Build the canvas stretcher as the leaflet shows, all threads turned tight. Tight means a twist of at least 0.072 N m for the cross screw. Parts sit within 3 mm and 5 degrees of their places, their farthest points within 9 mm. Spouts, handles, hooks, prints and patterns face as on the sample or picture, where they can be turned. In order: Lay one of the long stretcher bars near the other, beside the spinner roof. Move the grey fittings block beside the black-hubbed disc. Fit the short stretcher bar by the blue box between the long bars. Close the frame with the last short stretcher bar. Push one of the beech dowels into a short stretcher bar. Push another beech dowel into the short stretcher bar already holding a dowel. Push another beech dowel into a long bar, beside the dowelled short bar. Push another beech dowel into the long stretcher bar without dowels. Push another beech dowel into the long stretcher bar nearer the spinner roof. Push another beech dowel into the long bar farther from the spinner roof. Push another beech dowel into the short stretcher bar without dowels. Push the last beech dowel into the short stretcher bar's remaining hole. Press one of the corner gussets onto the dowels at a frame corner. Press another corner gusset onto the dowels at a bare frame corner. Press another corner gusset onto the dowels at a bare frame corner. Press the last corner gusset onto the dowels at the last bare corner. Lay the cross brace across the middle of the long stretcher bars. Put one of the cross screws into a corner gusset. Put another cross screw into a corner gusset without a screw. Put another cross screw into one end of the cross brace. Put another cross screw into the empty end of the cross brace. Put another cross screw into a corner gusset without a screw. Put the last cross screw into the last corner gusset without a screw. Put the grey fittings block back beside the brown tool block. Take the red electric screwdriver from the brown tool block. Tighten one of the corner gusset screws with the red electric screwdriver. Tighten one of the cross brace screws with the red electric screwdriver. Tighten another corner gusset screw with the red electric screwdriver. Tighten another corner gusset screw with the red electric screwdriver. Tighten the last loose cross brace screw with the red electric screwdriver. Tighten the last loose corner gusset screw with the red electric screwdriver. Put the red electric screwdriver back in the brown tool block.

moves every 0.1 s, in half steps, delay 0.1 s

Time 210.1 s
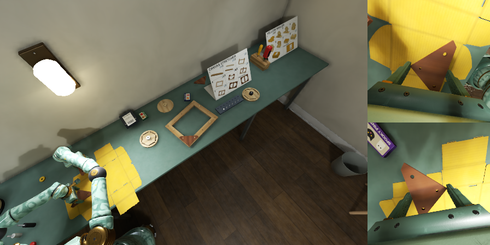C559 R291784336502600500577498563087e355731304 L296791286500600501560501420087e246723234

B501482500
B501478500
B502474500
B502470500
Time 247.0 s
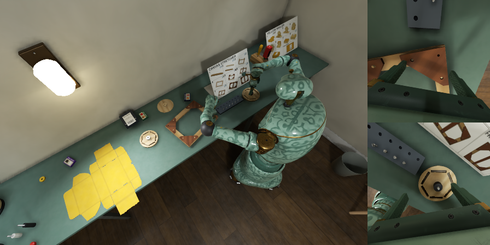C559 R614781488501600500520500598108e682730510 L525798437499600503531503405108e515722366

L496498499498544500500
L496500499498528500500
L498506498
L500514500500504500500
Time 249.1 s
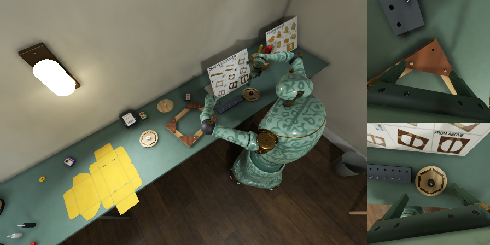C559 R617767499501600500569499572108e686726509 L524796437500600501502501400108e515720368

R512428553500580498500 L499470496
R512428555500578498500 L500484498
R512430553502578500500
R512430553502578500500e497460496
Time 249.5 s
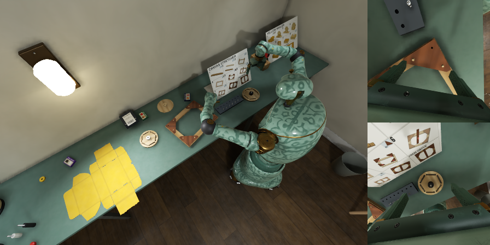C559 R619752511502600499598499522108e687721509 L524791436500600501502501400108e516716366

R511430551500576500500e497448494
R510436545500568500500e498446490 Le500498502
R509448537502556500500e494452491
R507466527502540498500e497468492
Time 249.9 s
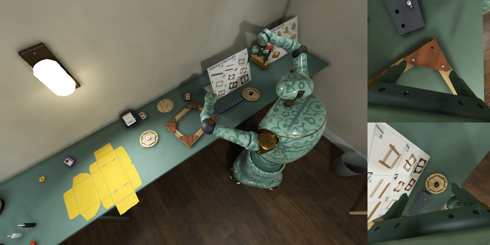C559 R621738521501600499595498470108e686711508 L524791436500600501502501400108e516716366

R503476518502524500500e497476494
R503490506500510500500
hold
R500500500500500500500
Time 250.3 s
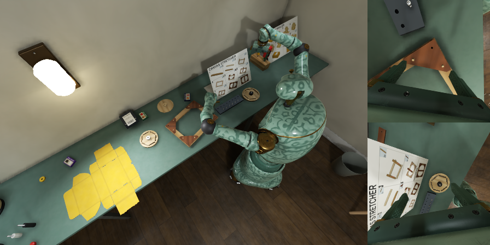C559 R622734524502600499589498455108e686706506 L524791436500600501502501400108e516716366

hold
R502500498
B499497503
B497491508
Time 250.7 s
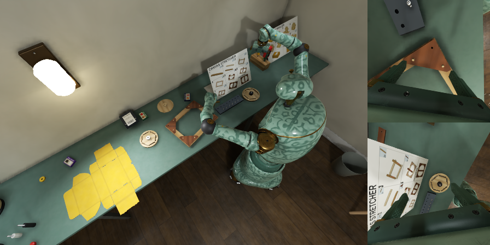C559 R622734524502600499589498455108e686706506 L524791436500600501502501400108e516716366

L502498500 B495484514
B493478519
B491472525
B490467530
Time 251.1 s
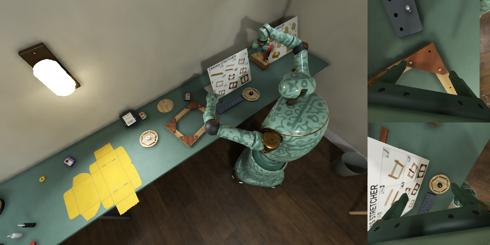C559 R621734526502600499591498459108e686706511 L528791434500600501507501400108e521716365

B489462534
B487457537
B486453541
B485451544
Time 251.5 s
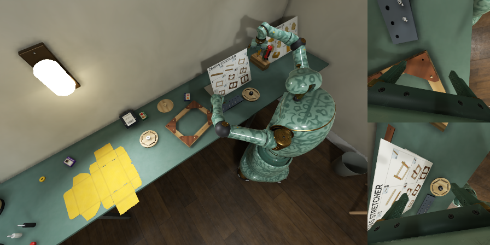C559 R620734532502600499595498469108e686706523 L536791431500600501517501401108e536716361

B485448546
B485447547
B485447547
B485447547
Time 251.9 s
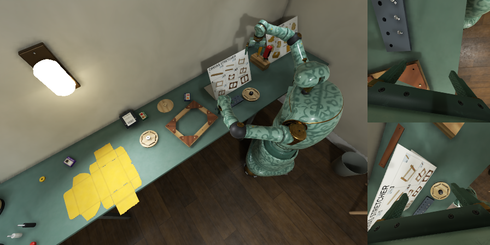C559 R617734540502600500598498482108e684706539 L548791428500600501530501405108e556716359

B485448545
B485450544
B486453542
B487457538
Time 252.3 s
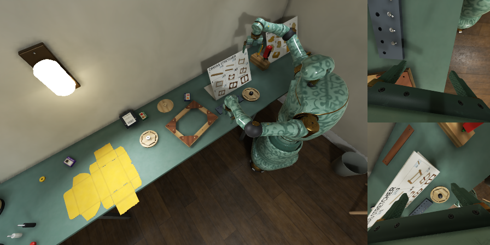C559 R614734547502600500600498495108e680706554 L560791427500600501542501409108e578716360

B488462534
B490467529
B492472525
B493478520
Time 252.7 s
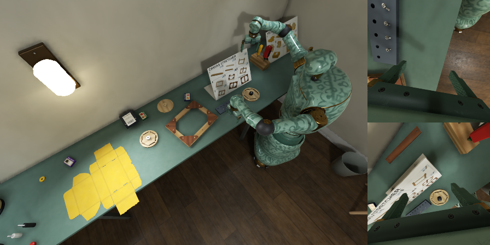C559 R611734551502600500600498504108e676706566 L568791427500600501551501414108e593716362

B495484514
B497491508
hold
hold
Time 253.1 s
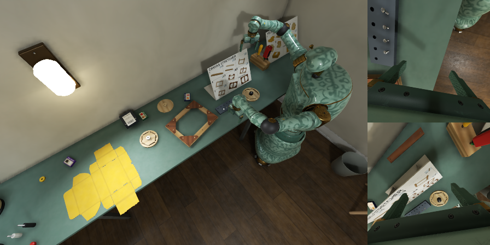C559 R610734553502600500600498508108e674706571 L572791427499600501554501416108e600716363

hold
hold
hold
hold
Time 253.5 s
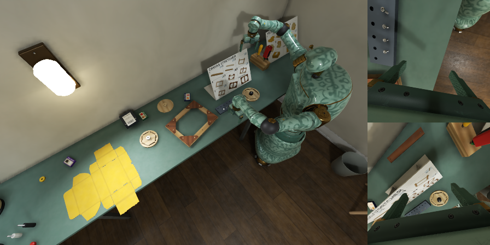C559 R610734553502600500600498508108e673706571 L572791427500600501554501416108e600716363

hold
hold
Re508480497
Re513466494
Re517464493
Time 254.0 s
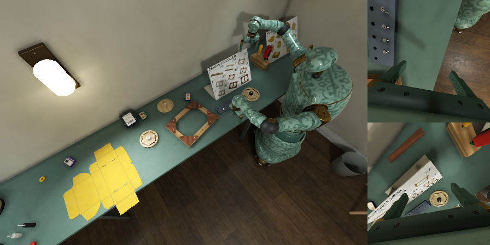C559 R610734553502600500600498508108e674705571 L571791427500600501554501416108e600716363

R502498498e515466491
R500498498e514464489
R500498498e514458485
Re513456483
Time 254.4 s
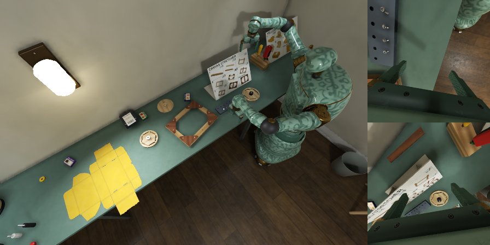C559 R610734553502600500600498508108e677697569 L571791427500600501554501416108e600716363

Re513456481
R502500498500498500500e512454477
Re511450472
hold
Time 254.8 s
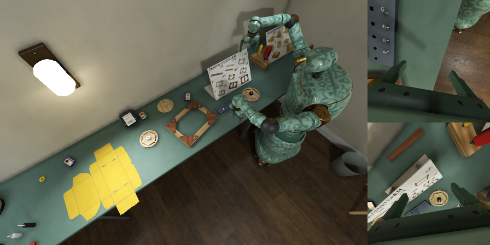C559 R610734553502600500600498508108e680688565 L572791427500600501554501416108e600716363

Re502484489
hold
R500498500
hold
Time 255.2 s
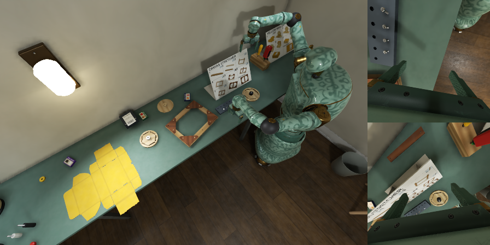C559 R610734553502600500600498508108e681683562 L572791427500600501554501416108e600716363

R501500504500502500461
R502500522500512500500e502512510
R502502546500526500500e503524518
R504504577500540500500e502536524
R504506599500552500500e501546526
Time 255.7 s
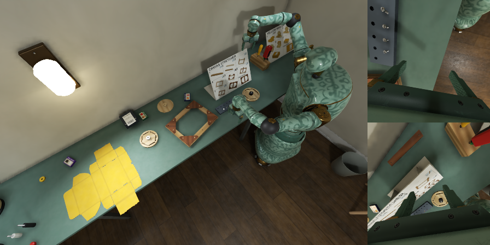C559 R610734557502600500600498500069e681685564 L571791427500600501554501416108e600716363

R504508609502558500500e496546523
R502510611502562500500e489544518
R500516610502566502500e482542515
R499530604502566502500e476548514
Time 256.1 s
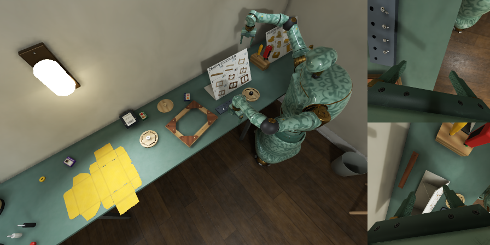C559 R610736579502600500592498460069e680695568 L572791427500600501554501416108e600716363

R494558589502558500500e474556513
R488584567502544500500
R483600540502532500500
R481604518502526502500
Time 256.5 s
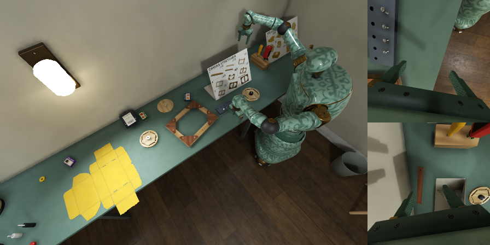C559 R609747597502600500569498427069e675705571 L572791427500600501554501416108e600716363

R479608506502522502500
R478610502500520502500
R478612502500520500500
R478608502500520502500
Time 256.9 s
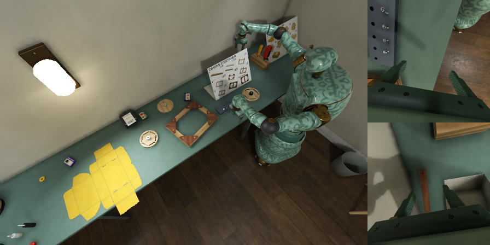C559 R605769599502600500555499417069e671715572 L572791427500600501554501416108e600716363

R482596501500516502500
R488582500500512502500
R494556499
R496534499
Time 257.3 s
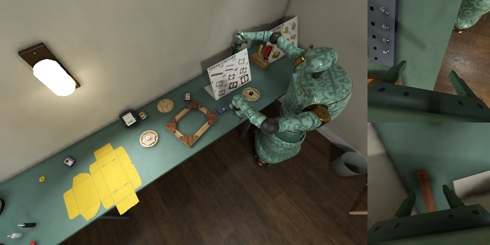C559 R602790600502600500545499411069e666724571 L571791427500600501554501416108e600716363

R498514498
hold
hold
hold
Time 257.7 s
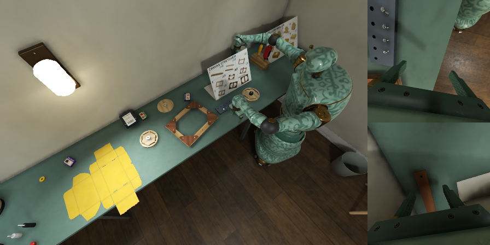C559 R601795600502600500544500410069e665726571 L572791427500600501554501416108e600716363

hold
R500516502
R499536506
R497550509
R496550509500498500500
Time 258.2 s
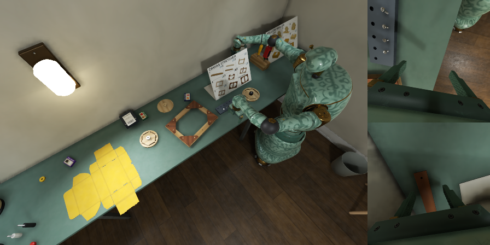C559 R601801601502600500544499410069e663729570 L572791427500600501554501416108e600716363

R497540505
R500524502
R500510502
hold
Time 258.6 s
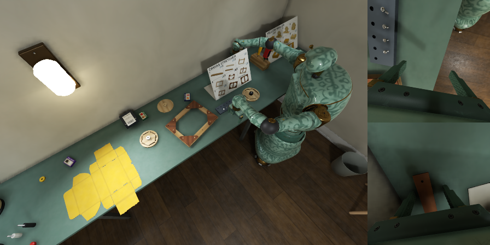C559 R600807602502600500545499411069e661733568 L571791427500600501554501416108e600716363

hold
hold
R502498500500500500460
R502498498500500500460
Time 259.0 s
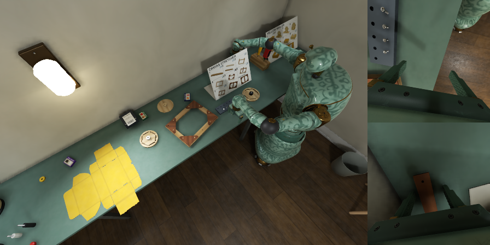C559 R600807602502600500545499411067e661733568 L571791427500600501554501416108e600716363

R502500498500500500460
R502500500500500500490
R502498500500500500490
R502498500500500500490
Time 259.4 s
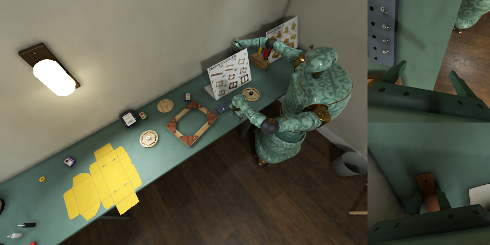C559 R600807602502600500545499411035e661733568 L572791427500600501554501416108e600716363

hold
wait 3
R500478500 L511492480
R502452500 L523486457
R509422494 L537478432
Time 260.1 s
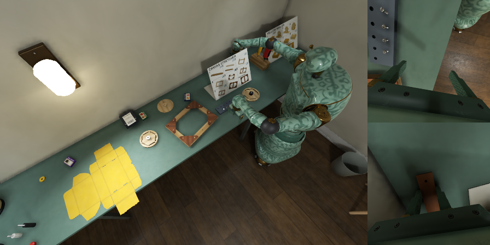C559 R600806602502600500545499411035e661732569 L572791426500600501554501416108e601716362

R516404489 L546474416
R523394490 L550470408
R524392487 L550470406
R522392488e532448506 L545472415
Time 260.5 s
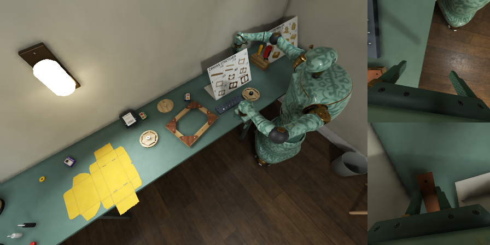C559 R603788601502600501545500411035e668723572 L580786410499600501554501416108e608712345

R520392488500498500500e525448504 L540476428
R518390487500496500500e518456501 L527484448
R516392487500496498500e509460494 L517492469
R512390488500496498500e502452489 L508496486
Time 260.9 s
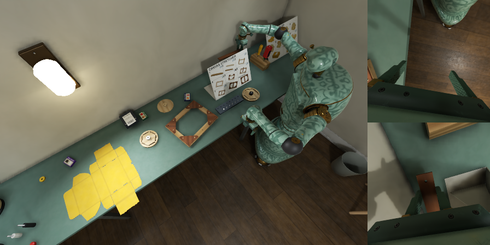C559 R607765598501600501546500411035e674714573 L588781395499600501554502416108e618710330

R512392486500494498500 L503498495
R514392475500494500500
R518398462500490500500
R521424437500472500500
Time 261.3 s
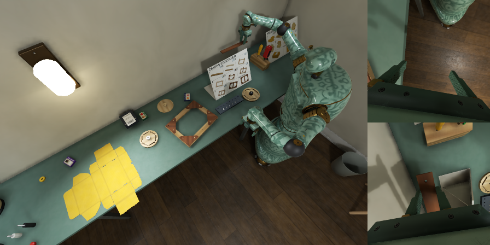C559 R609743595502600501549500413035e675704571 L589780393500600501554501416108e620711328

R523452415498454498500
R527474400498448498500
R525486394498448500500e526508509
R523494390498448500500
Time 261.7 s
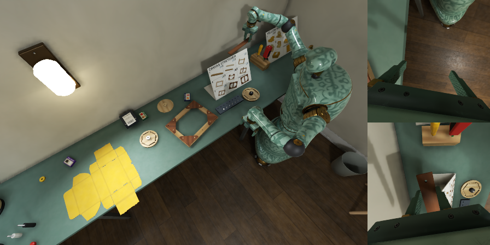C559 R614732579502600501571499429035e681699571 L589781393500600501554501416108e620711328

R519500391498446498500
R513502390498436498500
R509506391498426498500
R502508390498422500500
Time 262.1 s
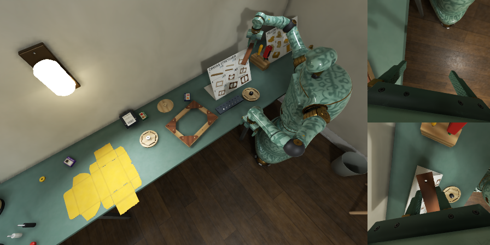C559 R617731557502600501593499462035e683700571 L589780393500600501554501416108e620711329

R499512392498422500500
R496514391498420500500
R497516393498420500500
R497514405498430500500
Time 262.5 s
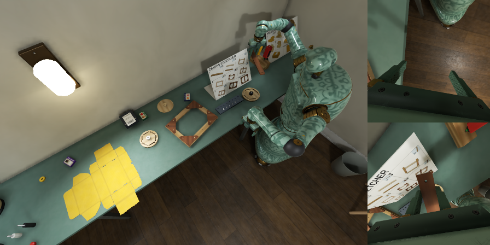C559 R617733535501600502598498518035e677698569 L589780393500600501554501416108e620711329

R496512421498440498500
R496508444498458498500
R498506464498474500500
R501502482498488500500
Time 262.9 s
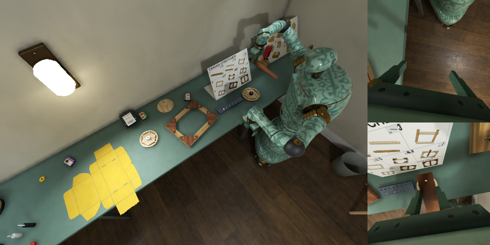C559 R616736519502600502583498556035e669696565 L589780393500600501554501416108e620711329

hold
hold
hold
B500501499
B502504498
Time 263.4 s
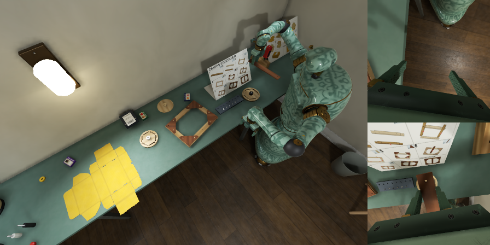C559 R616736516501600501579498561035e668696564 L589780393500600501554501416108e620711328

B504509495
B505515492
B507520489
B509524487
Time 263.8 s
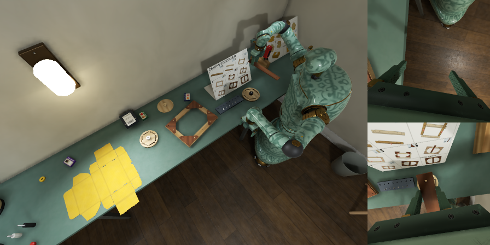C559 R615736515502600501580498560035e667696562 L586780392500600501553501415108e616711327

B511529485
B513533482
B515538480
B516542477
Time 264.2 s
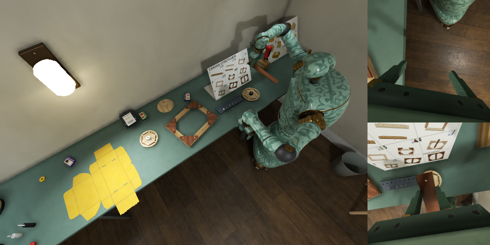C559 R613736508502600501583498556035e666696553 L578780386500600501549501413108e605711320

B518547475
B520550473
B521554471
B522556470
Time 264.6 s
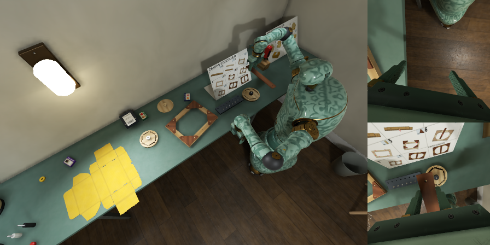C559 R607736498501600501587498550035e664696539 L564780379500600501543501410108e586711311

B524560468
B525562466
B526565464
B527567464
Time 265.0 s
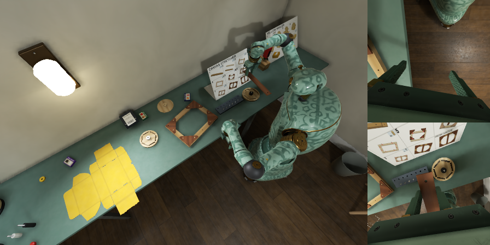C559 R599736485502600501591498542035e659696521 L545780370500600501534501406108e561711301

B528568463
B528569462
B529571462
B529572462
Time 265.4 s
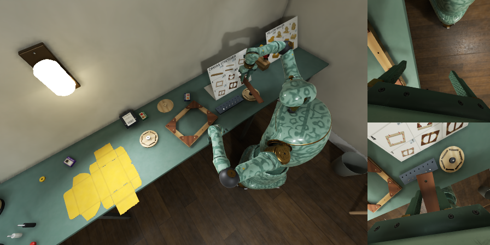C559 R588736471502600501595498532035e652696500 L522780363500600501524501403108e530711292

B529572461
B529572460
B529572461
B529572461
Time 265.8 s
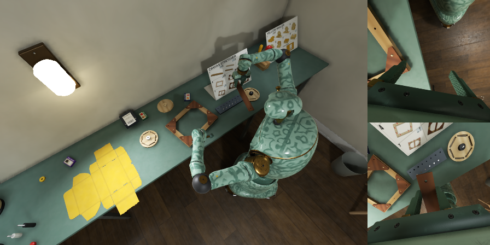C559 R575736458502600500598498521035e642696479 L497781358500600501513501401108e498711287

B529570462
B528569463
B527567464
B526565464
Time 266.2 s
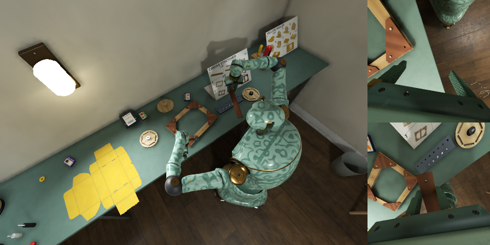C559 R561736447502600500600498510035e630696460 L472781356500600501502501400108e465711285

B525563465
B524560468
B523557470
B522554471
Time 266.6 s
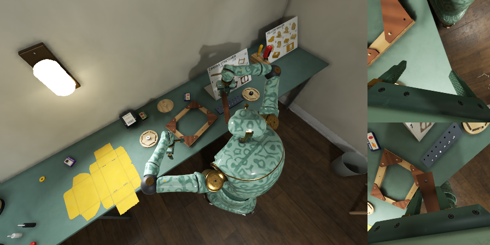C559 R547736438502600500600498500035e617696445 L450781356500600501491501400108e435711287

B520551472
B518547474
B516543477
B515539480
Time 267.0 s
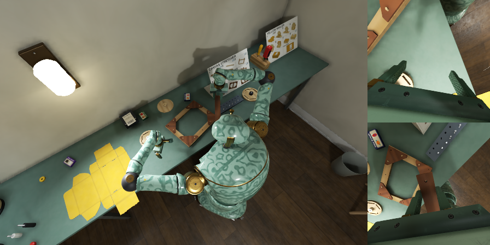C559 R535736432502600500600498491035e606696433 L432781359500600501483501401108e412711290

B513535482
B512530484
B510525486
B508520489
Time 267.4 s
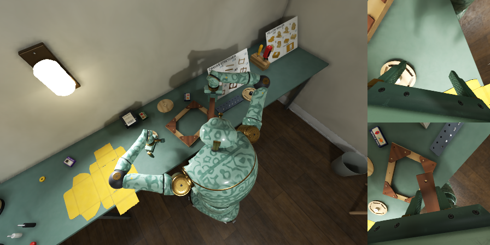C559 R527736428502600500599498486035e597696425 L419781361500600501478501402108e396711293

B505515491
B504510494
B502506497
hold
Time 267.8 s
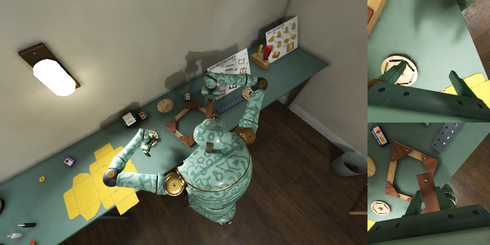C559 R523736426502600500599498483035e593696422 L414781362500600501475501403108e388711296

hold
hold
hold
hold
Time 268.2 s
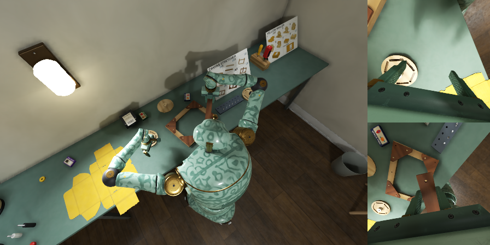C559 R523736426502600500599498483035e593696422 L414780362500600501475501403108e388711296

R484514501500492500500
R468534504500484500500
R447554508500474500500
R433568510500468502500
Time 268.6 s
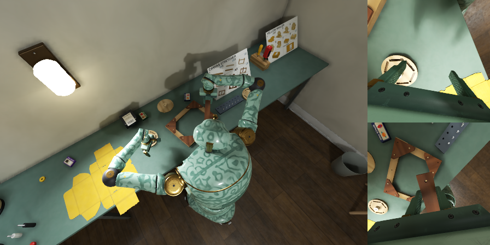C559 R518741427502600500600498491035e590696423 L414780362500600501475501403108e388711296

R425576510500464502500
R423578510500464502500
R423580510500462502500
R421580512500462502500
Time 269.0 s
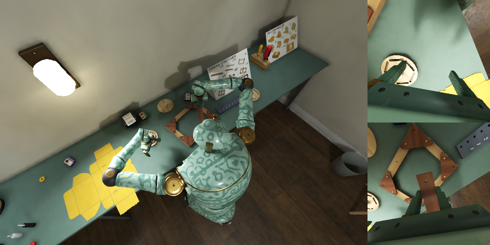C559 R503757430502600500599498516035e576701429 L414780362500600501475501403108e388711296

R421580512500462502500
R421578512500462502500
R423578512502462502500
R421580510502462502500
